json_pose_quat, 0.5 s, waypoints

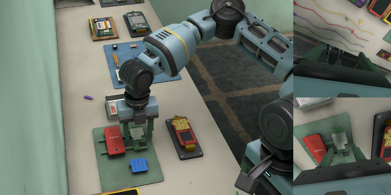R 474 -512 28, 2 4 -100, -98 21 -1, 58. L 430 -46 242, 0 0 -100, 0 -100 0, 110. Camera 777 227 805, -32 -71 -62, -91 42 -2
{"right": {"position": [0.474, -0.512, 0.028], "rotation": [0.019, -0.628, 0.778, 0.010], "gripper": 0.058}, "left": {"position": [0.430, -0.046, 0.242], "rotation": [0.000, 1.000, 0.001, 0.000], "gripper": 0.110}}

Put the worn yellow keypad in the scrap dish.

{"right": {"position": [0.417, -0.508, 0.066], "rotation": [0.010, -0.625, 0.781, 0.006]}}
